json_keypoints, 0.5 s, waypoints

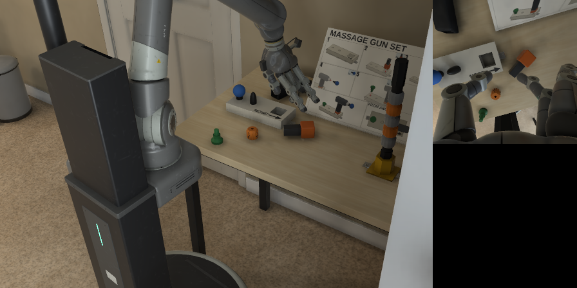R 557 -69 140, 17 -9 -98, -22 -97 5, 52, tips 0 -39 176, 30 116 165, 0 36 178, -30 125 157. Base. Camera -614 -918 992, 57 57 -59, 68 -73 -6
{"arm": {"points": [536.7, -57.8, 257.5, 564.5, -33.8, 137.8, 548.8, -103.5, 141.6], "thumb": [0.0, -38.6, 175.7], "index": [30.3, 115.6, 164.6], "middle": [0.0, 36.2, 178.1], "ring": [-30.3, 124.7, 156.8]}, "base": [0.0, 0.0, 0.000]}

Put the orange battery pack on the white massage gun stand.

{"arm": {"points": [507.0, -72.9, 196.1, 561.5, -81.1, 83.7, 509.8, -130.6, 85.0], "thumb": [0.0, -39.0, 175.8], "index": [30.3, 124.3, 157.0], "middle": [0.0, 36.3, 177.7], "ring": [-30.3, 123.8, 156.9]}, "base": [0.2, 0.0, 0.000]}
